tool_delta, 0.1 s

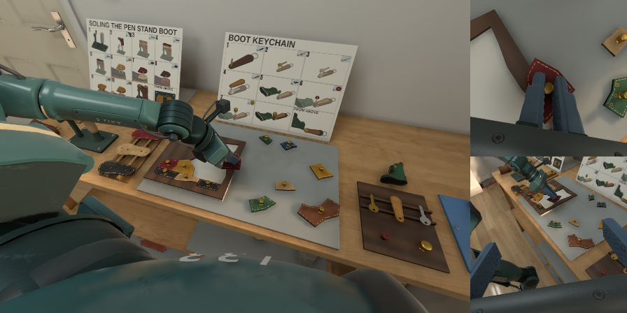R 354 131 18, -67 36 65, 69 -3 72, 110. L -8 417 383, 50 82 28, 49 0 -87, 10. Base. Head 32 47. Camera 503, 0 73 68, 100 0 0

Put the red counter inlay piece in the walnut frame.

R500500500 L474492488489500516490
